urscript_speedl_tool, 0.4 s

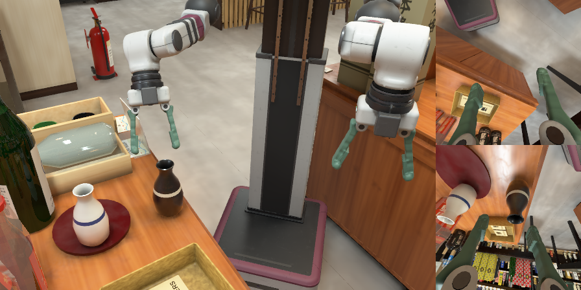R -136 481 726, 12 86 -49, 97 0 24, 72. L 264 411 554, 0 100 0, 96 0 -29, 100. Camera 1307, 0 55 83, 100 0 0

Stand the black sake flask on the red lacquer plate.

speedl(in_tool([0.010, 0.029, -0.004, -0.01, 0.00, -0.04]), a=5) # right
rq_move(72) # right
speedl(in_tool([0.000, 0.000, 0.000, 0.00, 0.00, 0.00]), a=5) # left
rq_move(0) # left
